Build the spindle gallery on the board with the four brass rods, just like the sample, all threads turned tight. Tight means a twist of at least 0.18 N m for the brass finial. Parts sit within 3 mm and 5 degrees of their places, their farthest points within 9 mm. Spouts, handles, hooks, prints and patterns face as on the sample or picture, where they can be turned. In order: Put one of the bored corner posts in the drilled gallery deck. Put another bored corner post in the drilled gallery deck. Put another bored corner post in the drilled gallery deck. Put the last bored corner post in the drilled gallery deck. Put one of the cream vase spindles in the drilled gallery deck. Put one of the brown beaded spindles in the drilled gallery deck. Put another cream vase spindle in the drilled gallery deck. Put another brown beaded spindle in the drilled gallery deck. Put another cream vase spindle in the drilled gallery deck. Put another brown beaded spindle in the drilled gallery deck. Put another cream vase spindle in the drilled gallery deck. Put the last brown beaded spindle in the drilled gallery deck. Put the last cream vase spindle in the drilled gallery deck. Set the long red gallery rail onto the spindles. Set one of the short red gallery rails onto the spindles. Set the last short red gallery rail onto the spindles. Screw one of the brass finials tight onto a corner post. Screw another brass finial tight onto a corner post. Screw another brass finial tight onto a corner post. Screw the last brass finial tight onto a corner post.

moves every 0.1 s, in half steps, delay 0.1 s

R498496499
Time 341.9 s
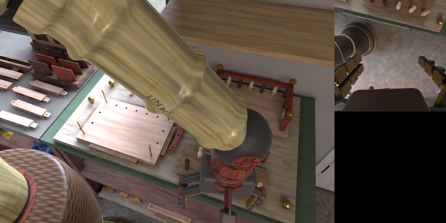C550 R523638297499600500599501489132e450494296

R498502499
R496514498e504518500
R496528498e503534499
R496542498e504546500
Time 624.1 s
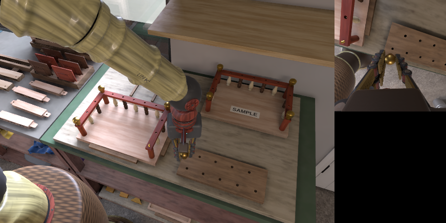C550 R505667347501600500600499500024e441520317

R409476538501462503500
R414478536501464503500
R422480531501470503500
R443484524501478503500
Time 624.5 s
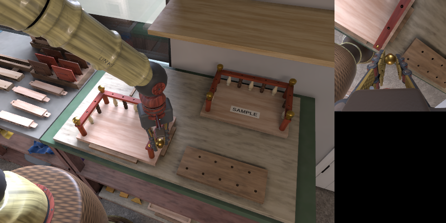C550 R485663356501600500596499527024e428515317

R463488515502486501500
R484492507502492501500
hold
hold
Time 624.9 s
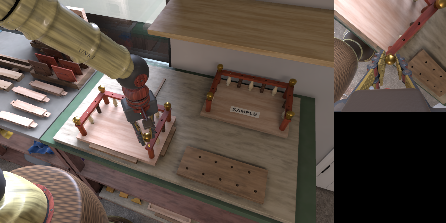C550 R477661359500600500592500539024e423513317

R498496499
hold
R499504497
R503516493
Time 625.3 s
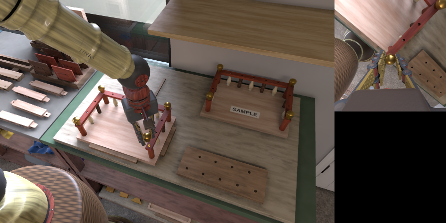C550 R477661359500600500592500539024e423513317

R504522491
R500518494
R499512497
R498510499
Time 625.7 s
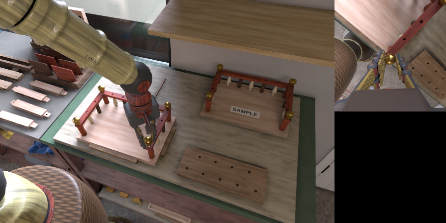C550 R478666358500600500592500539024e426515318

R499508497
R499508497
R499504497
R499502497
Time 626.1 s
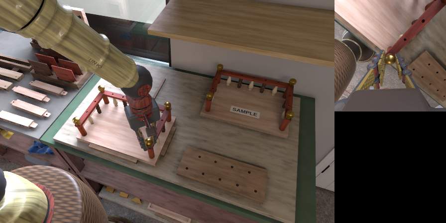C550 R478668358500600500592500539024e427516320

hold
hold
R499502497500544500500
R499502497500586500500
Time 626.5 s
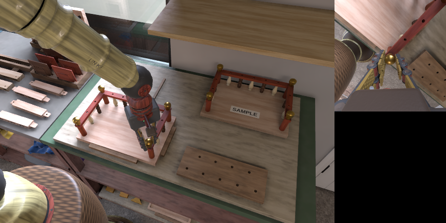C550 R478668358500600500593500536024e428516320

R499502497500602500500
R499502497500604500500
R499502497500606500500
R497502497500606500500
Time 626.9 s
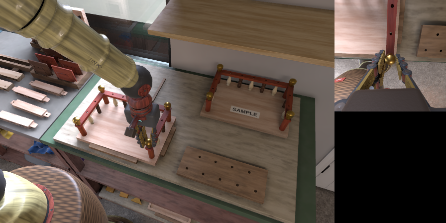C550 R478668358500600500593500462024e428516320

R496502498500606500500
R496502498500606500500
R496502498502606501500
R496502498502604501500
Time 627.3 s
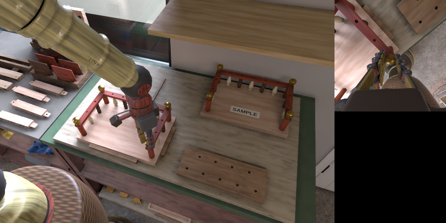C550 R478668358500600500539500408024e427516320

R498502499502604501500
R498502499502606501500
R498502499502606501500
R498502499502606501500
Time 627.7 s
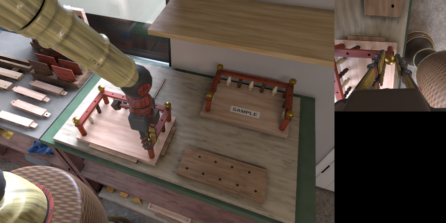C550 R478668358500600499464499407024e428516320

R498502499502606501500
R498502499502606501500
R498502499503604499500
R498502499503604499500
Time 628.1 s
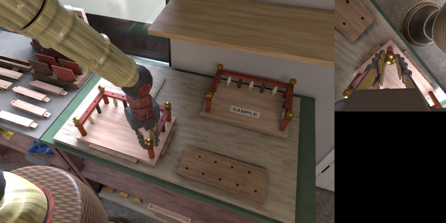C550 R478669358500600499413499450024e428516320

R498502499503606499500
R498502499503606499510
R498502499503606499500
R500502500501598498500
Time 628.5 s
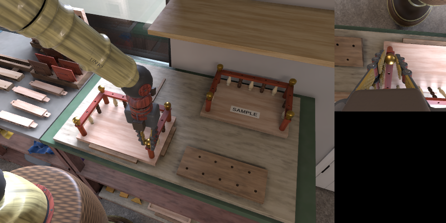C550 R477669358499600499406500534024e428516320

R500502500501562498500
R498500499503524499500
hold
R497496497
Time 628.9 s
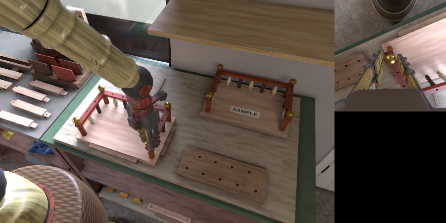C550 R478669358500600500425500567034e428516320

hold
hold
hold
R499496497498454499500
R499496497498408499500
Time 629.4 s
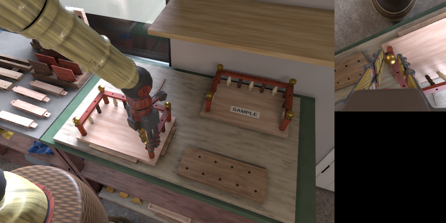C550 R478669358500600500425500567034e428516320

R498496499500390500500
R498498499500388500500
R498496499500388500500
R496496498500388500500
